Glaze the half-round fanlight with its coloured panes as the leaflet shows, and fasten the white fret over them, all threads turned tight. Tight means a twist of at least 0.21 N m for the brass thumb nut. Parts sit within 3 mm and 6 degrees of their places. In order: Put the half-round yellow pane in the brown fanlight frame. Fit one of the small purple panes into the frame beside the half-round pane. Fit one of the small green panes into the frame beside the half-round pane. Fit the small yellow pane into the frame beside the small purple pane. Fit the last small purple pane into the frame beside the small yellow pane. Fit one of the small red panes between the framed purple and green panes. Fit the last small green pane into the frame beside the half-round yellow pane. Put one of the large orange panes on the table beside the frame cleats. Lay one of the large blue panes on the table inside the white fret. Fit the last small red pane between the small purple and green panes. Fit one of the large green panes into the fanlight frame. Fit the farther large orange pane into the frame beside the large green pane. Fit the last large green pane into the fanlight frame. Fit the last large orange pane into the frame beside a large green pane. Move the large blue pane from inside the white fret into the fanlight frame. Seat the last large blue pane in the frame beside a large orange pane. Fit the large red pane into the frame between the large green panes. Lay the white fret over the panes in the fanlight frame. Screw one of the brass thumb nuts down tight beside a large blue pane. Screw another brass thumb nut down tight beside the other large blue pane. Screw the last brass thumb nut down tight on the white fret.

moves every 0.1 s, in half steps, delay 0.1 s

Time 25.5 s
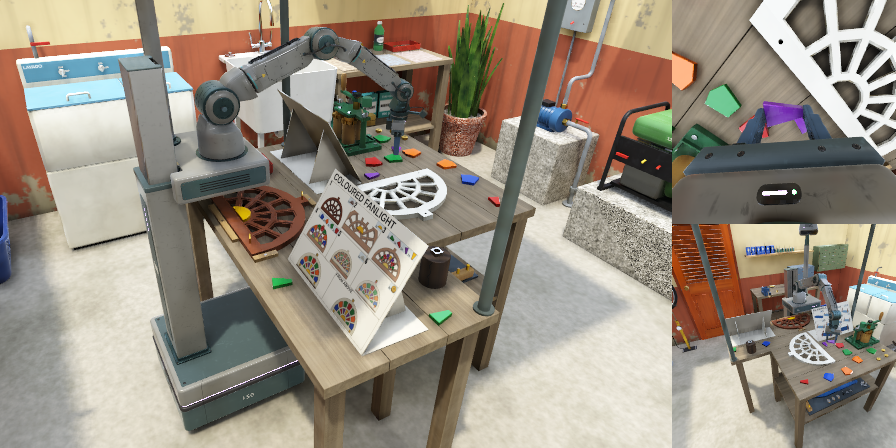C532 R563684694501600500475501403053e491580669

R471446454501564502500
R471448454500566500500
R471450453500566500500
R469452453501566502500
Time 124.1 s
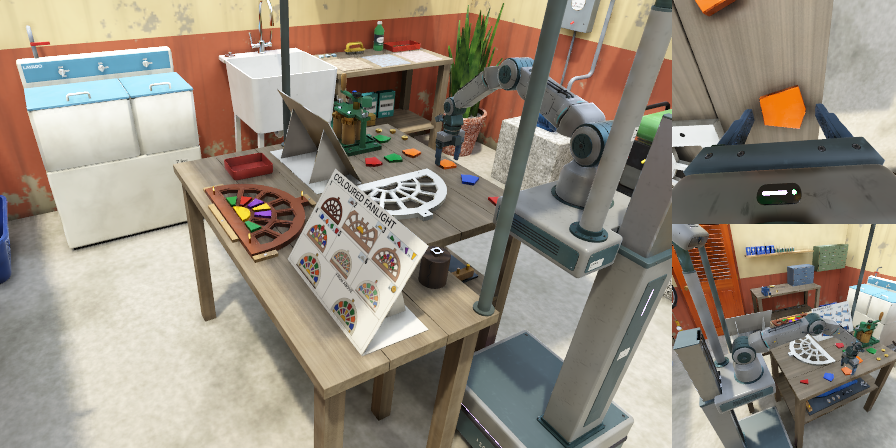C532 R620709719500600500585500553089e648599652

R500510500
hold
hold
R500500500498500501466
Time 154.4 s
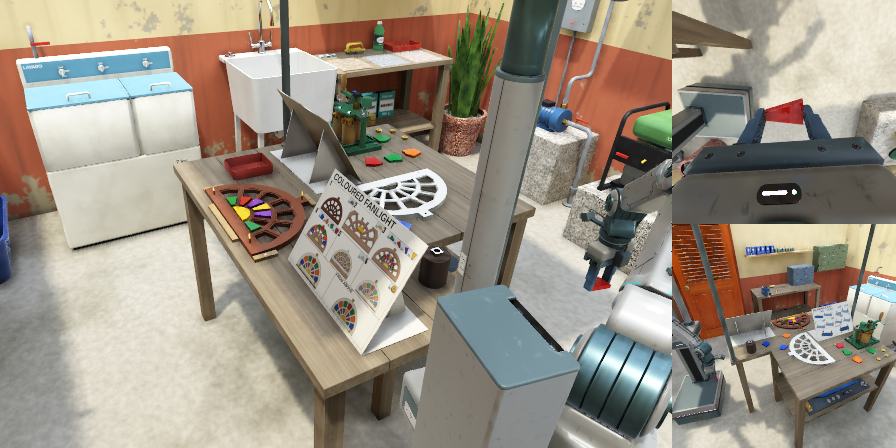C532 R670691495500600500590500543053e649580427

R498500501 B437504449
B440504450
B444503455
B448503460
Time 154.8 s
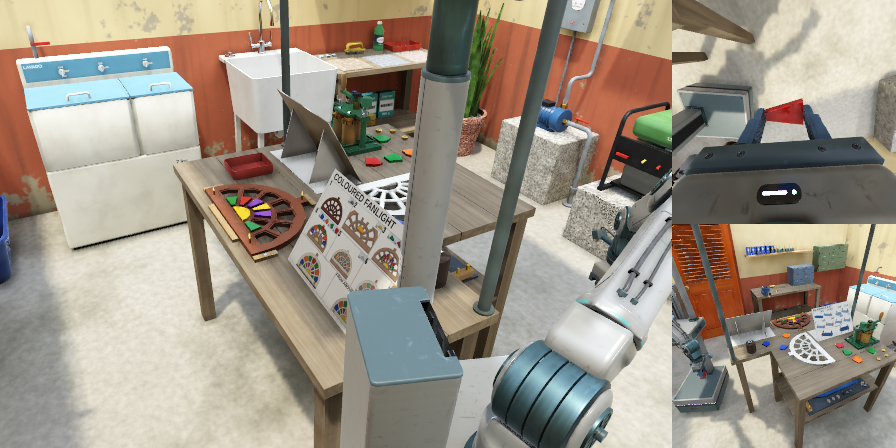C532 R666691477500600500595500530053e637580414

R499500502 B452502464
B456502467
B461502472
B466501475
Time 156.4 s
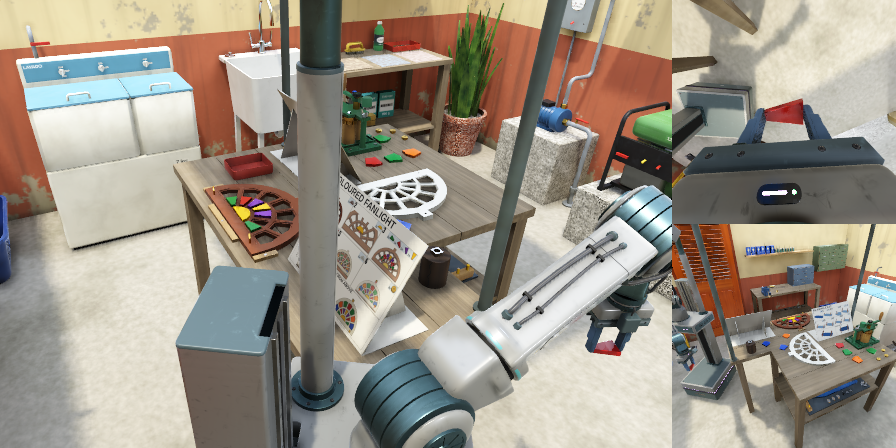C532 R650691445500600500600500506053e604580390

B452501464
R499498498 B447502457
B442502451
B437503447
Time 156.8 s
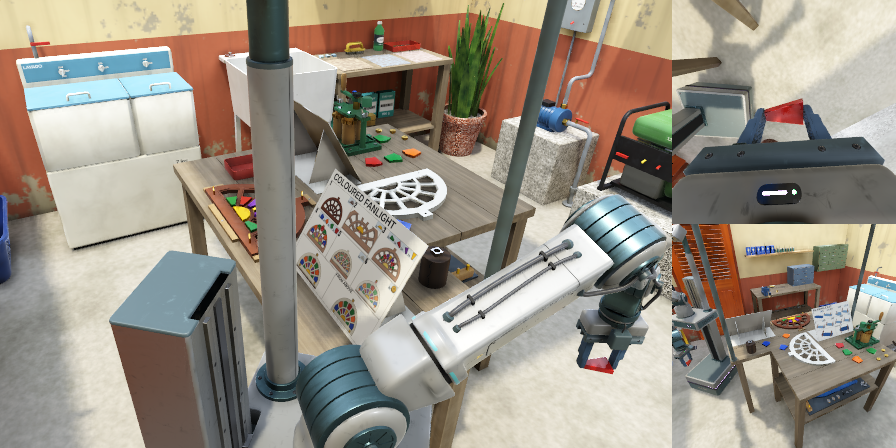C532 R639691431500600500600500494053e587580382

B433503444
B429504440
B427504437
R499500498500502500500 B425504435
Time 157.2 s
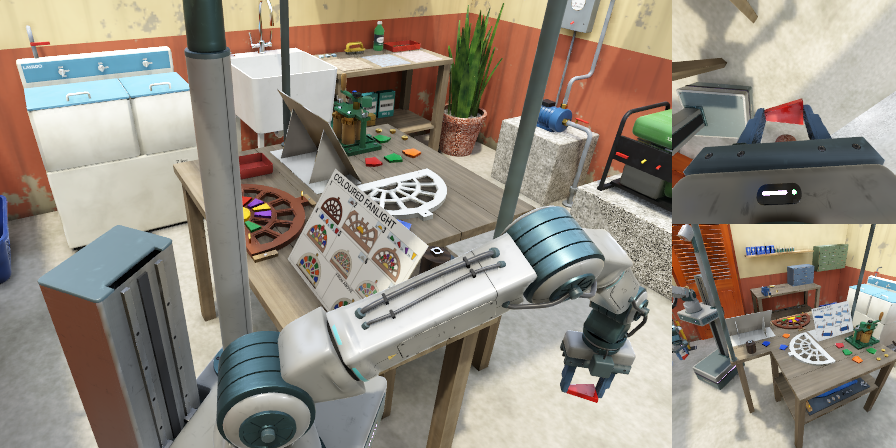C532 R622691414500600500597500477053e563580374

B424505434
B423505433
B423505433
B424505437
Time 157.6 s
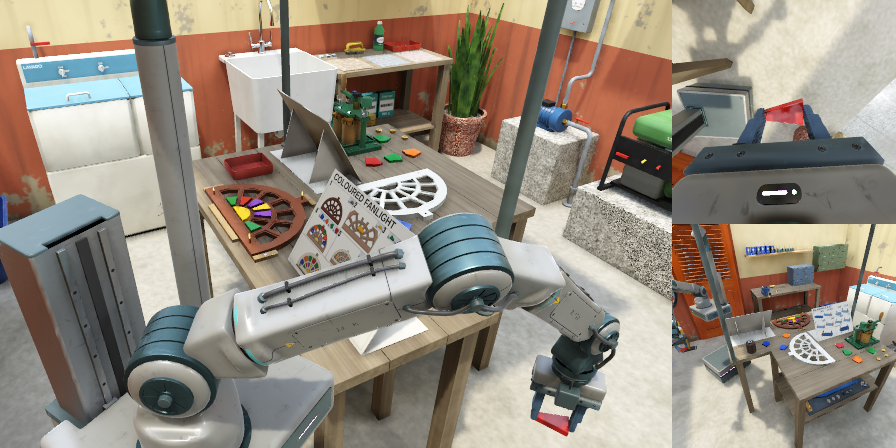C532 R601691398500600500591500458053e535580370

B425504437
B428504439
B431504442
B435504444
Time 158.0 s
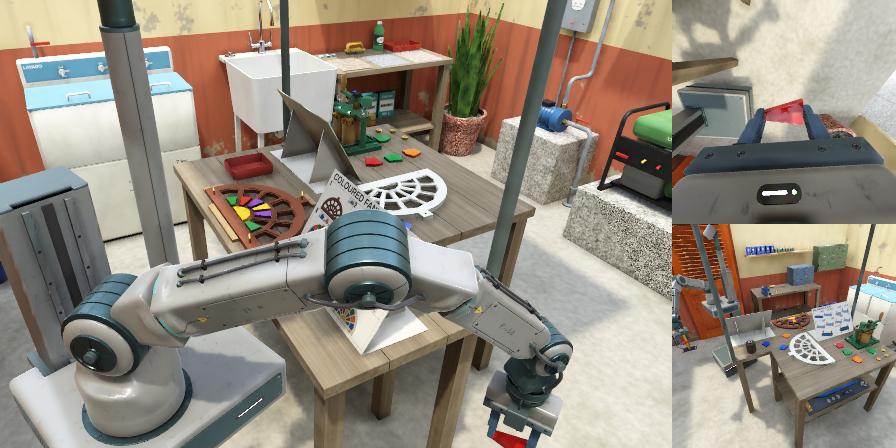C532 R578691387500600500582500443053e509580372

B440503449
B445503454
B451502459
R500500500 B456502464
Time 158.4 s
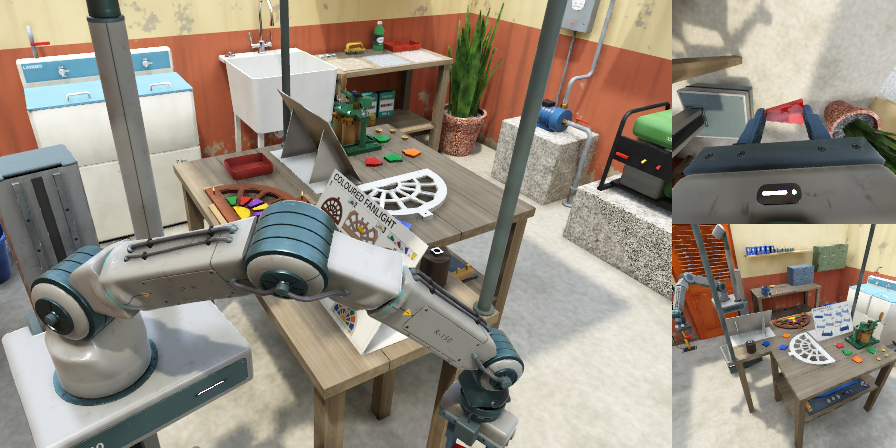C532 R562691382500600500574500433053e493580375

R501498502 B463502471
B470501476
B477501484
R502502501500498500500 B484501490
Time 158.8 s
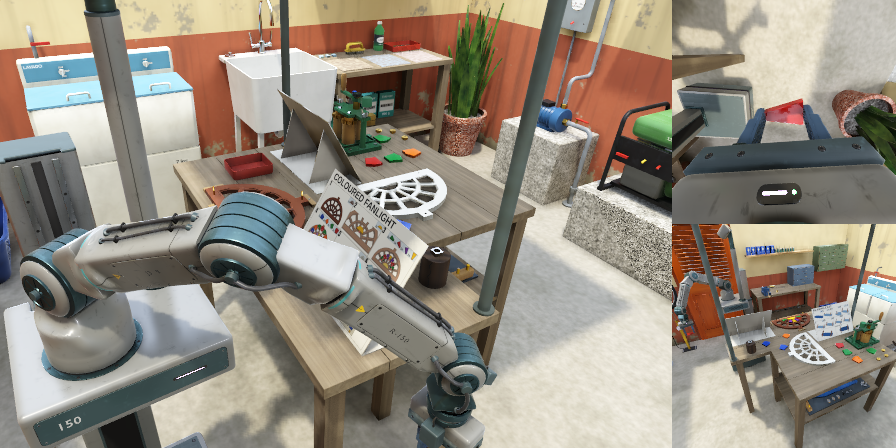C532 R550690380500600500568500426053e479580379

B492501495
B497501499
B495501499
B489501498
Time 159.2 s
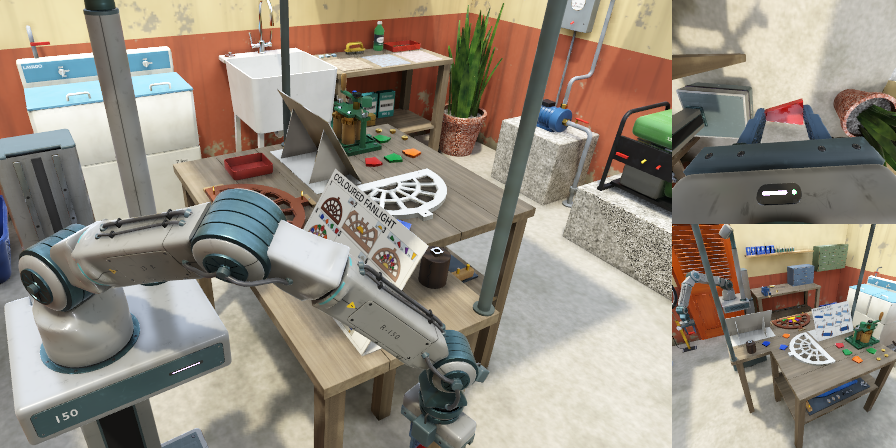C532 R548691381500600500567500426053e476580382

B482501498
B476500501
B471500503
B465500505
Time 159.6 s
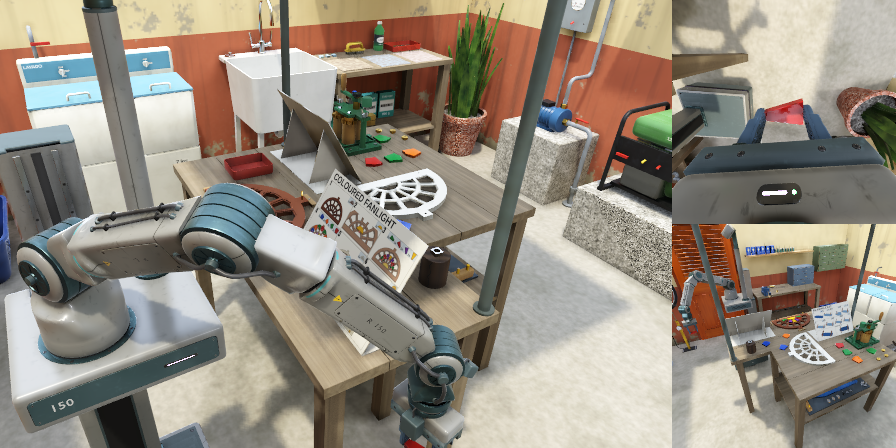C532 R542691387500600500566500425053e470580388

B460500505
B454500505
B450499505
B445499505
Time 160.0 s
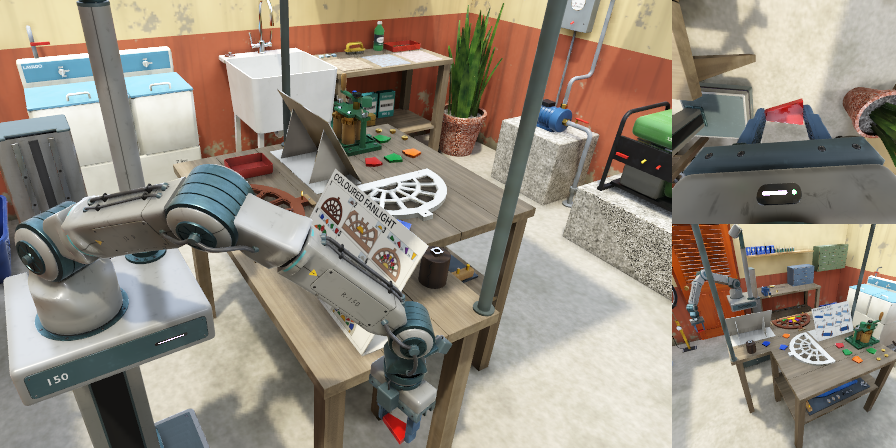C532 R534691399500600500566500425053e464580399

B441499504
B437499502
B433499501
B430499500
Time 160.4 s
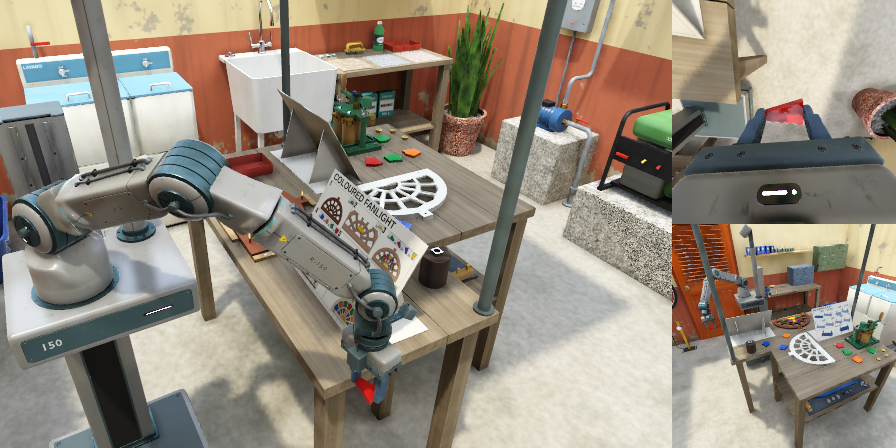C532 R520691423500600500566500425053e448580425

B427499499
B425499498
B424499497
B422499496
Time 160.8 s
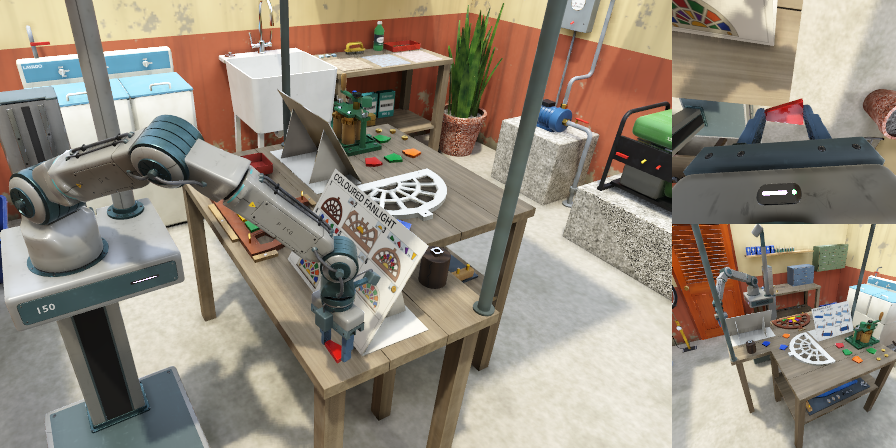C532 R504691449500600500566500425053e432580451

B421499496
B420499495
B421500495
B421500495
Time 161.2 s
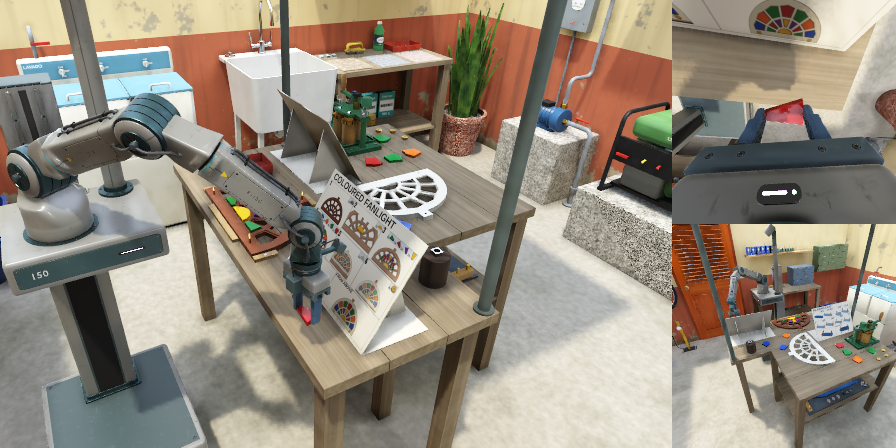C532 R487691476500600500566500425053e415580478

B422500496
B423500497
B425500497
B427500497
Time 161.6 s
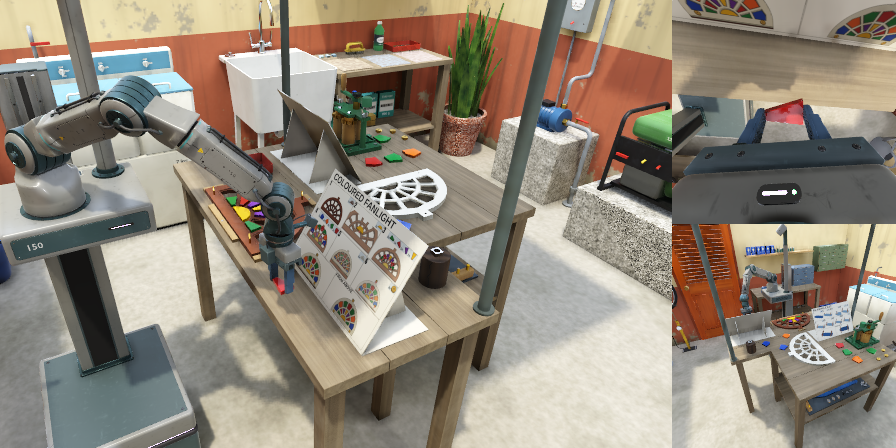C532 R470691501500600500565500424053e399580504

B430500497
B433500497
B436500497
B440500498
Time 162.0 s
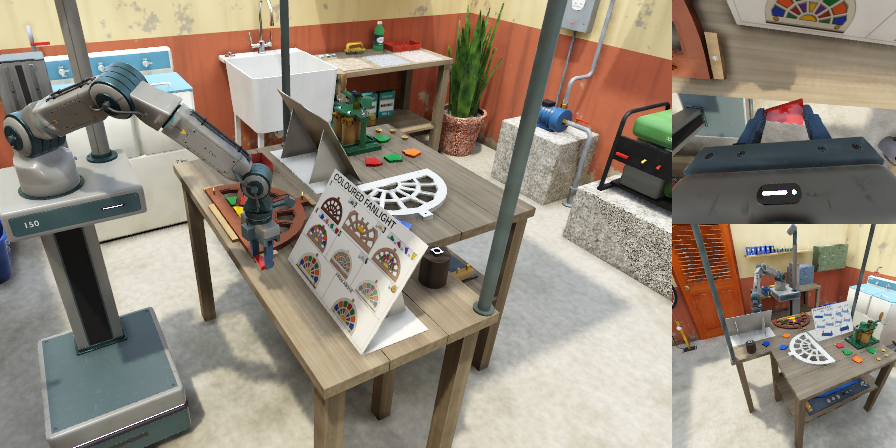C532 R456691524500600500564500424053e385580527

B444500498
B449500498
B454500498
B459500498
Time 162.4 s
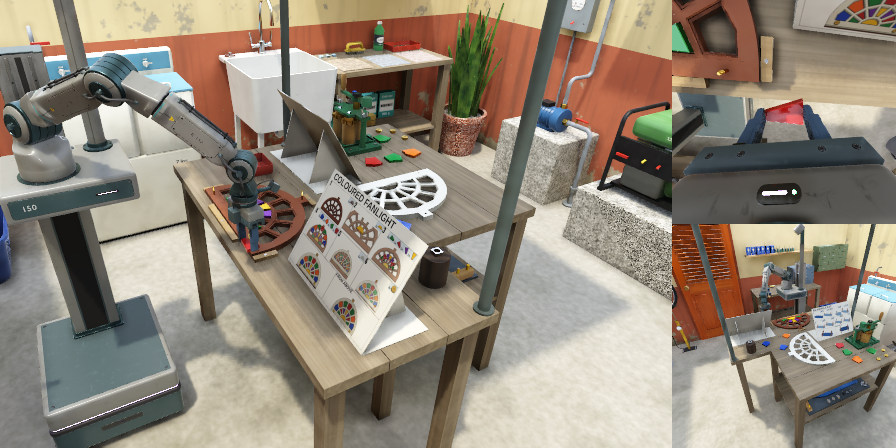C532 R445691542500600500564500423053e374580545

B464500499
B470500499
B476500499
B482500499
